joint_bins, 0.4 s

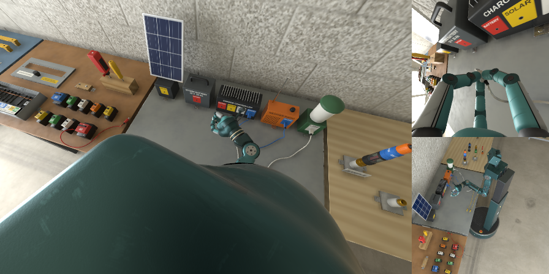R joints -10 -6 111 87 -63 105, 402 268 94, 22 78 -59, -17 -56 -81, 4, tips 0 -8 149, 10 6 150, -10 6 151. Torso joints 646. Base. Head 41 64. Camera 76 41 720, 33 29 -90, 66 -75 0

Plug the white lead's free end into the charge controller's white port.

130 130 126 128 128 128 19 128 128 129 127 128 128 129 128 128 128 126 128 130 128 128
